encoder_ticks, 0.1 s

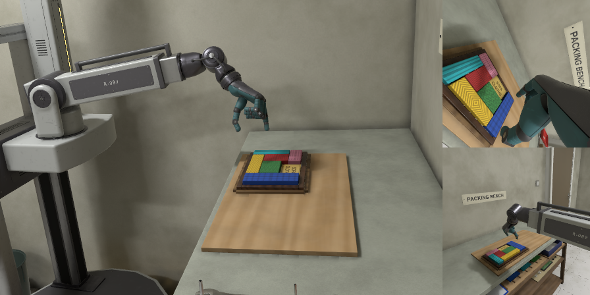R joints -13 97 34 -25 -62 -1, 664 58 163, 5 -43 -90, 99 17 -2, 42, tips 15 6 122, 15 90 122, 7 36 87, -9 32 78, -18 32 70. Torso joints 587. Base. Camera 1023 -1272 575, -31 89 -32, 95 30 -8
1904,3155,34,1762,1342,2036,42,15,6,122,15,90,122,7,36,87,-9,32,78,-18,32,70,587,0,0,2048

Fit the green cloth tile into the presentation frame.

1903,3164,23,1762,1347,2032,42,15,5,122,16,89,122,7,36,86,-9,32,78,-18,32,70,587,0,0,2048
